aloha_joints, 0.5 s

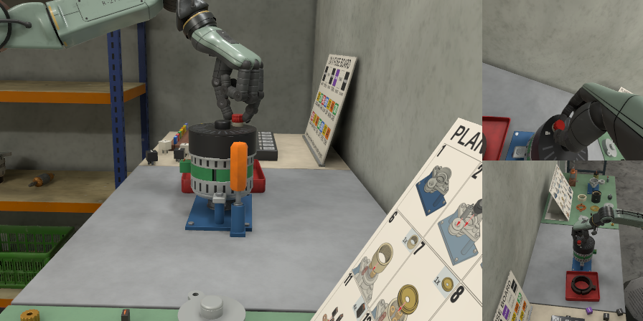R joints 10 15 94 -25 -81 42, 640 -169 195, 1 0 -100, 59 -81 0, 7, tips 18 38 148, 21 75 149, 8 52 84, -13 48 75. Torso joints 817. Base. Camera 238 -950 323, 45 86 -25, 89 -46 2
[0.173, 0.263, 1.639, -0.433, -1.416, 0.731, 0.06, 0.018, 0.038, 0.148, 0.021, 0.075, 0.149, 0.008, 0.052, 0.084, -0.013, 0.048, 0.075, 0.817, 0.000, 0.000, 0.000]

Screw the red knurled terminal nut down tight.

[0.083, 0.461, 1.340, -0.658, -1.766, 1.447, 0.00, 0.021, 0.050, 0.144, 0.023, 0.063, 0.146, 0.008, 0.052, 0.077, -0.013, 0.050, 0.070, 0.817, 0.000, 0.000, 0.000]
